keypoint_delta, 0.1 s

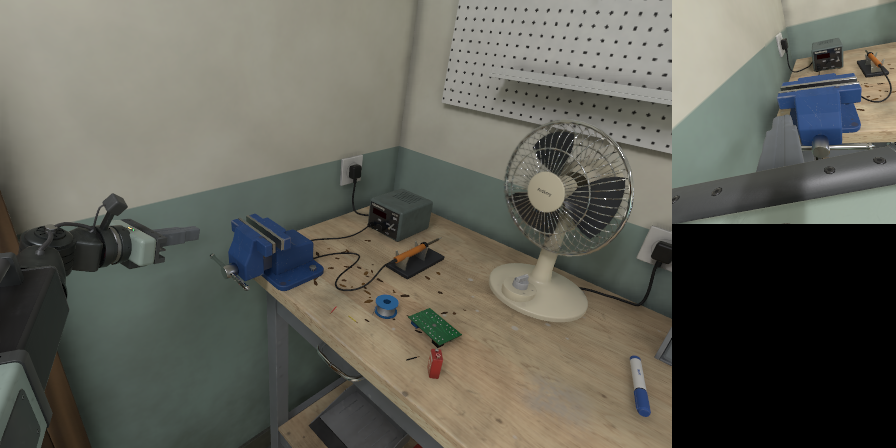R -268 408 712, 55 27 79, 82 0 -57, 0. Camera 550, 3 46 89, 100 -6 0

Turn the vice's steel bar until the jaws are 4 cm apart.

R500524500500497500500497500
